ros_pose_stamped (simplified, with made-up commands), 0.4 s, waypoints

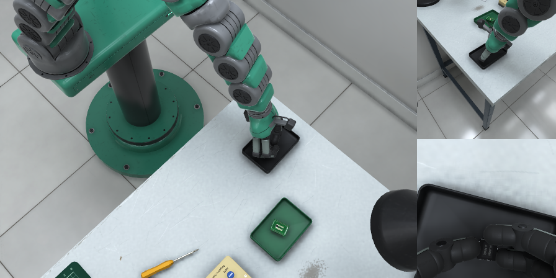R 671 -17 858, 40 2 -92, 31 -94 11, 7, tips 0 -14 130, 12 6 130, -12 15 130. L 444 191 1142, 57 -52 -64, -67 -74 0, 126, tips 0 75 145, 12 -74 147, -12 -74 147. Camera 884 -450 1963, -29 28 -92, 71 70 -1
right_pose: {position: {x: 0.6712, y: -0.0166, z: 0.8582}, orientation: {x: 0.965, y: 0.166, z: 0.204, w: 0.024}}
right_gripper: {position: 0.0071}
right_thumb: {thumb_x: 0.0000, thumb_y: -0.0137, thumb_z: 0.1303}
right_index: {index_x: 0.0115, index_y: 0.0061, index_z: 0.1300}
right_middle: {middle_x: -0.0115, middle_y: 0.0149, middle_z: 0.1305}
left_pose: {position: {x: 0.4444, y: 0.1913, z: 1.1422}, orientation: {x: 0.844, y: -0.324, z: 0.398, w: 0.154}}
left_gripper: {position: 0.1261}
left_thumb: {thumb_x: 0.0000, thumb_y: 0.0751, thumb_z: 0.1454}
left_index: {index_x: 0.0115, index_y: -0.0741, index_z: 0.1465}
left_middle: {middle_x: -0.0115, middle_y: -0.0741, middle_z: 0.1465}

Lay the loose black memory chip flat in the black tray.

right_pose: {position: {x: 0.6711, y: -0.0167, z: 0.8575}, orientation: {x: 0.965, y: 0.166, z: 0.204, w: 0.024}}
right_gripper: {position: 0.0186}
right_thumb: {thumb_x: 0.0000, thumb_y: -0.0203, thumb_z: 0.1303}
right_index: {index_x: 0.0115, index_y: 0.0153, index_z: 0.1301}
right_middle: {middle_x: -0.0115, middle_y: 0.0224, middle_z: 0.1311}
